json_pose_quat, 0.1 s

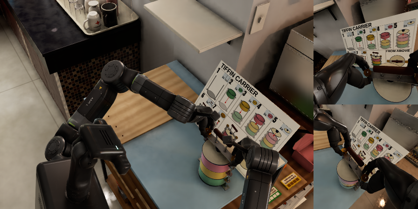R 611 -65 198, -18 23 -96, 79 61 0, 26, tips 15 26 124, 23 67 126, 6 67 125, -10 40 66, -21 39 59. L 590 78 196, 18 -23 -96, -79 -61 0, 25, tips 15 -27 124, 24 -67 126, 6 -67 126, -10 -41 66, -21 -39 59. Base. Camera 111 -484 1088, 30 62 -73, 90 -43 1
{"right": {"position": [0.611, -0.065, 0.198], "rotation": [0.133, -0.434, -0.888, -0.065], "gripper": 0.026, "thumb": [0.015, 0.026, 0.124], "index": [0.023, 0.067, 0.126], "middle": [0.006, 0.067, 0.125], "ring": [-0.010, 0.040, 0.066], "little": [-0.021, 0.039, 0.059]}, "left": {"position": [0.590, 0.078, 0.196], "rotation": [0.063, 0.888, -0.435, 0.132], "gripper": 0.025, "thumb": [0.015, -0.027, 0.124], "index": [0.024, -0.067, 0.126], "middle": [0.006, -0.067, 0.126], "ring": [-0.010, -0.041, 0.066], "little": [-0.021, -0.039, 0.059]}, "base": [0.000, 0.000, 0.000]}

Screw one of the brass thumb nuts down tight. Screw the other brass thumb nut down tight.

{"right": {"gripper": 0.019, "thumb": [0.015, 0.030, 0.124], "index": [0.023, 0.060, 0.126], "middle": [0.006, 0.062, 0.125]}, "left": {"position": [0.590, 0.079, 0.197], "gripper": 0.007, "thumb": [0.015, -0.032, 0.124], "index": [0.024, -0.061, 0.126], "middle": [0.006, -0.061, 0.126]}}
